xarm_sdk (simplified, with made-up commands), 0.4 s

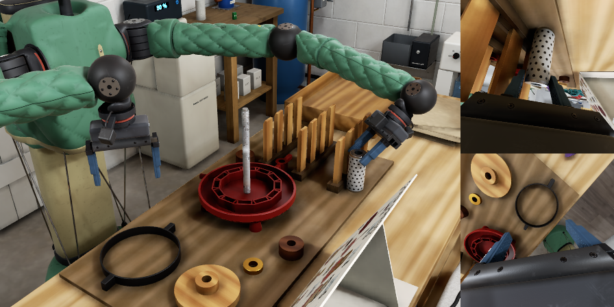R 768 -325 1095, 0 0 -100, -59 -81 0, 110. L 989 234 974, -37 -64 -67, 86 -50 0, 49. Camera 1528 -812 1629, -60 63 -49, 73 68 -3
right.set_servo_cartesian([767.8, -324.6, 1094.9, -179.9, 0.0, -36.2])
right.set_gripper_position(850)
left.set_servo_cartesian([989.1, 233.7, 973.9, -179.9, 47.8, 59.8])
left.set_gripper_position(380)

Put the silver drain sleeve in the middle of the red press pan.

right.set_servo_cartesian([767.4, -324.8, 1095.1, -179.9, 0.0, -36.3])
left.set_servo_cartesian([988.9, 233.8, 970.7, -179.8, 47.9, 59.9])
left.set_gripper_position(260)
